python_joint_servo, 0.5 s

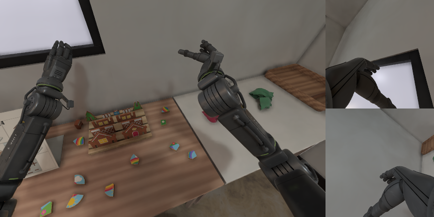R joints 47 23 -43 126 -14 -72 143, 569 -46 521, 72 68 11, 69 -72 -1, 81, tips 13 -10 103, 18 89 104, 3 90 105, -11 90 102, -24 88 86. L joints 7 45 7 117 -25 -20 8, 574 418 463, 80 59 3, -45 65 -62, 81, tips 13 10 103, 18 -89 104, 3 -90 105, -11 -90 102, -24 -88 86. Torso joints 890. Base. Camera 134 9 700, 69 6 -72, 9 -100 0
right.servo_j([0.826, 0.405, -0.749, 2.198, -0.247, -1.263, 2.495])
right.gripper.move(0.081)
right.move_thumb(0.013, -0.010, 0.103)
right.move_index(0.018, 0.089, 0.104)
right.move_middle(0.003, 0.090, 0.105)
right.move_ring(-0.011, 0.090, 0.102)
right.move_little(-0.024, 0.088, 0.086)
left.servo_j([0.116, 0.789, 0.125, 2.035, -0.434, -0.349, 0.143])
left.gripper.move(0.081)
left.move_thumb(0.013, 0.010, 0.103)
left.move_index(0.018, -0.089, 0.104)
left.move_middle(0.003, -0.090, 0.105)
left.move_ring(-0.011, -0.090, 0.102)
left.move_little(-0.024, -0.088, 0.086)
torso.move(0.890)
base.move(0.000, 0.000, 0.000)

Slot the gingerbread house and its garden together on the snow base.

right.servo_j([0.824, 0.405, -0.750, 2.199, -0.250, -1.262, 2.495])
left.servo_j([0.215, 0.397, 0.059, 1.931, 0.203, -0.947, 0.355])
left.move_middle(0.003, -0.089, 0.105)
